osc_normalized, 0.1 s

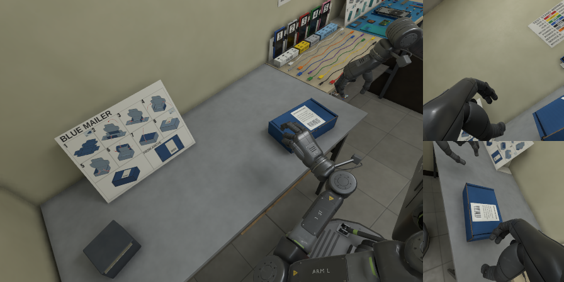R 328 -329 961, -11 -6 -99, 86 49 -13, 50, tips 15 15 124, 24 79 125, 6 80 125, -10 40 66, -21 39 60. L 424 -24 953, 81 -30 -50, -47 17 -87, 45, tips 15 -17 124, 23 -76 125, 6 -77 125, -10 -40 66, -22 -39 60. Base. Camera 232 480 1575, 49 -42 -76, -77 -63 -14

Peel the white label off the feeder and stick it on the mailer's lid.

[-0.052, -0.132, 0.008, 0.000, 0.000, 0.000, -0.04, 0.000, 0.000, 0.000, 0.000, 0.000, 0.000, 0.000, 0.000, 0.000, 0.000, 0.000, 0.000, 0.000, 0.000, 0.000, 0.002, -0.002, -0.002, 0.000, 0.000, 0.000, 0.06, 0.000, 0.000, 0.000, 0.000, 0.000, 0.000, 0.000, 0.000, 0.000, 0.000, 0.000, 0.000, 0.000, 0.000, 0.000, 0.000, 0.000, 0.000]
